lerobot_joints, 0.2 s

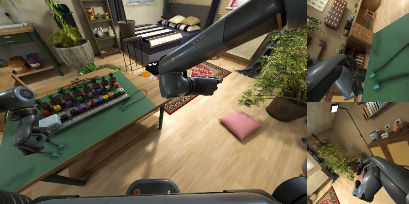R joints 141 45 -134 117 -97 101 38, 501 -244 264, 83 -43 -35, -47 -88 -1, 5, tips 17 31 107, 25 62 109, 6 44 75, -13 40 66. L joints 86 105 -119 89 -55 107 -20, 304 450 77, -11 -45 -88, 99 0 -12, 5, tips 17 -31 107, 25 -61 109, 6 -43 75, -13 -40 67. Torso joints 512. Base. Head -1 47. Camera 130 -2 526, 68 -2 -74, -3 -100 0
{"right_j1.pos": 141.1, "right_j2.pos": 45.1, "right_j3.pos": -133.6, "right_j4.pos": 117.0, "right_j5.pos": -97.5, "right_j6.pos": 100.6, "right_j7.pos": 38.4, "right_grip.pos": 6, "right_thumb_x.pos": 17.3, "right_thumb_y.pos": 31.1, "right_thumb_z.pos": 107.3, "right_index_x.pos": 25.3, "right_index_y.pos": 62.0, "right_index_z.pos": 108.6, "right_middle_x.pos": 5.6, "right_middle_y.pos": 44.1, "right_middle_z.pos": 74.9, "right_ring_x.pos": -13.1, "right_ring_y.pos": 40.4, "right_ring_z.pos": 66.4, "left_j1.pos": 85.7, "left_j2.pos": 105.1, "left_j3.pos": -119.2, "left_j4.pos": 88.5, "left_j5.pos": -55.0, "left_j6.pos": 107.1, "left_j7.pos": -20.3, "left_grip.pos": 5, "left_thumb_x.pos": 17.3, "left_thumb_y.pos": -31.0, "left_thumb_z.pos": 107.2, "left_index_x.pos": 25.3, "left_index_y.pos": -61.4, "left_index_z.pos": 108.8, "left_middle_x.pos": 5.6, "left_middle_y.pos": -43.5, "left_middle_z.pos": 74.6, "left_ring_x.pos": -13.1, "left_ring_y.pos": -40.3, "left_ring_z.pos": 66.8, "t1.pos": 512.2, "forward.pos": 0.0, "left.pos": 0.0, "turn_left.pos": 0.0, "pan.pos": -1.5, "tilt.pos": 47.4}

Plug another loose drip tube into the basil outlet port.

{"right_j1.pos": 141.0, "right_j2.pos": 45.1, "right_j3.pos": -133.6, "right_j4.pos": 117.0, "right_j5.pos": -97.5, "right_j6.pos": 100.6, "right_j7.pos": 38.4, "right_grip.pos": 6, "right_thumb_x.pos": 16.8, "right_thumb_y.pos": 30.6, "right_thumb_z.pos": 107.2, "right_index_x.pos": 25.3, "right_index_y.pos": 62.1, "right_index_z.pos": 108.5, "right_middle_x.pos": 5.6, "right_middle_y.pos": 44.1, "right_middle_z.pos": 75.0, "right_ring_x.pos": -13.2, "right_ring_y.pos": 40.4, "right_ring_z.pos": 66.5, "left_j1.pos": 83.3, "left_j2.pos": 106.0, "left_j3.pos": -120.4, "left_j4.pos": 86.4, "left_j5.pos": -52.2, "left_j6.pos": 108.4, "left_j7.pos": -26.2, "left_grip.pos": 5, "left_thumb_x.pos": 17.4, "left_thumb_y.pos": -31.0, "left_thumb_z.pos": 107.2, "left_index_x.pos": 25.4, "left_index_y.pos": -61.3, "left_index_z.pos": 108.9, "left_middle_x.pos": 5.6, "left_middle_y.pos": -43.5, "left_middle_z.pos": 74.7, "left_ring_x.pos": -13.1, "left_ring_y.pos": -40.2, "left_ring_z.pos": 66.9, "t1.pos": 512.2, "forward.pos": 0.0, "left.pos": 0.0, "turn_left.pos": 0.0, "pan.pos": -1.5, "tilt.pos": 47.4}
